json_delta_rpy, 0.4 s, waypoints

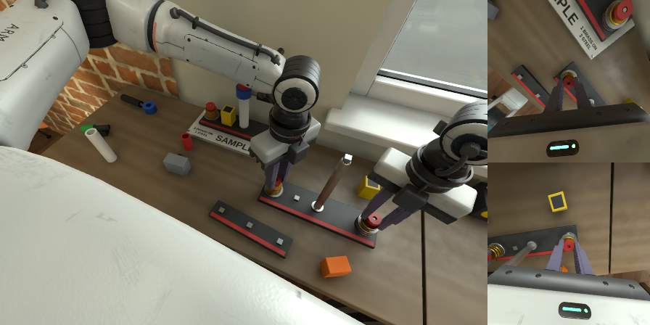R 426 -127 64, -1 0 -100, -24 -97 0, 25. L 414 96 65, 0 0 -100, 88 -47 0, 25. Base. Head 28 54. Camera 134 34 514, 52 28 -81, 47 -88 0

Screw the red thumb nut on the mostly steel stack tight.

{"right": {"position": {"x": 0.1, "y": -0.2, "z": 0.2}, "rotation": {"roll": 0.0, "pitch": 0.0, "yaw": -51.2}, "grip": 0.00}, "left": {"position": {"x": 0.1, "y": -0.1, "z": -1.0}, "rotation": {"roll": 0.0, "pitch": 0.0, "yaw": -50.8}, "grip": 0.00}}
